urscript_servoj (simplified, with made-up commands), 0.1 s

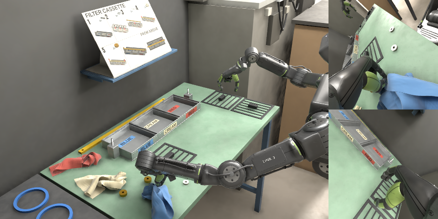R joints 59 51 -37 97 59 -83 20, 560 -304 145, 0 0 -100, 99 16 0, 60, tips 15 9 124, 24 84 125, 6 84 125, -10 40 66, -21 39 60. L joints 61 39 -27 39 81 -96 -107, 569 396 14, 19 0 -98, 3 100 0, 0, tips 15 -40 123, 17 -53 124, 7 -45 63, -10 -43 56, -22 -42 51. Torso joints 364. Base. Camera -14 1237 915, 48 -74 -48, -85 -52 -5
right: servoj([1.0257, 0.8981, -0.6524, 1.6935, 1.0249, -1.4487, 0.3537])
right: rq_move(96)
right: set_thumb([0.015, 0.009, 0.124])
right: set_index([0.024, 0.084, 0.125])
right: set_middle([0.006, 0.084, 0.125])
right: set_ring([-0.010, 0.040, 0.066])
right: set_little([-0.021, 0.039, 0.060])
left: servoj([1.0565, 0.6771, -0.4710, 0.6880, 1.4116, -1.6822, -1.8597])
left: rq_move(255)
left: set_thumb([0.015, -0.040, 0.123])
left: set_index([0.017, -0.053, 0.124])
left: set_middle([0.007, -0.045, 0.063])
left: set_ring([-0.010, -0.043, 0.056])
left: set_little([-0.022, -0.042, 0.051])
set_torso([0.364])
set_base([0.000, 0.000, 0.0000])

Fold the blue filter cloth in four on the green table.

right: servoj([1.0261, 0.8975, -0.6528, 1.6925, 1.0246, -1.4489, 0.3534])
right: rq_move(95)
right: set_ring([-0.010, 0.040, 0.065])
right: set_little([-0.022, 0.039, 0.060])
left: servoj([1.0567, 0.6757, -0.4718, 0.6837, 1.4107, -1.6808, -1.8624])
left: set_thumb([0.017, -0.053, 0.118])
left: set_index([0.019, -0.042, 0.119])
left: set_ring([-0.010, -0.044, 0.056])
left: set_little([-0.021, -0.041, 0.051])
set_base([0.000, 0.000, -0.0001])
